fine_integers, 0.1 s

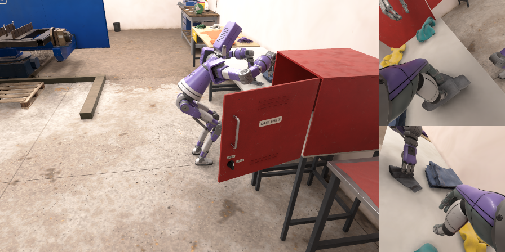R 510 -245 993, 6 7 -100, 64 76 9, 42, tips 15 18 125, 21 75 125, 4 75 126, -12 76 122. L 471 105 855, -1 11 -99, -11 99 11, 7, tips 16 -40 122, 21 -61 125, 4 -62 125, -12 -60 122. Base. Camera -488 -2308 1742, 13 86 -50, 99 -15 0
50995,-24542,99296,10709,29179,1378,4175,1460,1845,12456,2094,7508,12543,403,7533,12559,-1243,7563,12178,47079,10463,85475,1754,-31247,-1694,696,1596,-3971,12230,2111,-6100,12463,416,-6235,12475,-1245,-6001,12221,0,0,0

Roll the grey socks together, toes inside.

50989,-24544,99324,10708,29178,1390,4182,1472,1821,12458,2090,7469,12540,406,7539,12555,-1240,7530,12173,47137,9634,85816,2579,-30797,-3603,0,1698,-5029,11866,2020,-5383,12198,416,-5938,12374,-1242,-5872,12163,0,-15,-1
